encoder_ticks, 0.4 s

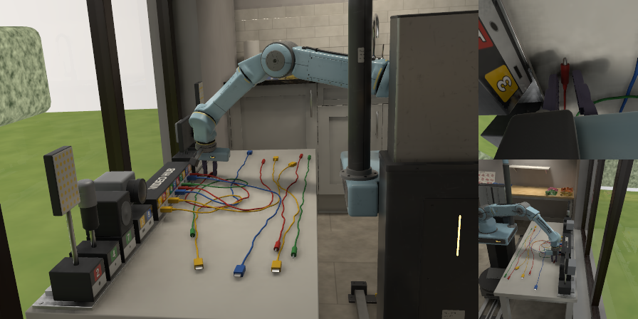R joints -71 71 0 59 -28 49 69, 317 647 18, 21 8 -97, 0 -100 -8, 21. Torso joints 519. Base. Camera -1181 291 469, 95 16 -26, 15 -99 -6
1239,2859,2048,2720,1728,2610,2836,21,519,0,0,2048

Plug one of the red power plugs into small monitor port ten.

1238,2861,2047,2718,1727,2611,2836,0,519,0,0,2048
